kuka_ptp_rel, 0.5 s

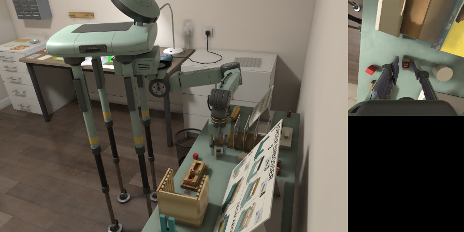R joints 3 100 81 105 -103 -100 165, 496 -383 37, 0 7 -100, 100 -6 0, 36. Torso joints 554. Base. Camera 405 -1345 760, -8 86 -50, 100 5 -6

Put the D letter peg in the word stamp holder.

GRIP(14.5)
